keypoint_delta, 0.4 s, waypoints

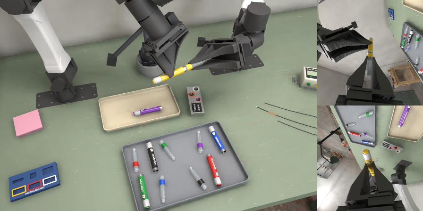R 17 504 506, 56 80 -22, -35 47 81, 14. L 83 506 536, -78 -4 -62, 30 85 -43, 14. Camera 714, -1 78 62, 100 1 0

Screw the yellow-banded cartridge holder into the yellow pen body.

R500500500496505508503495491 L511518479482442527475492550
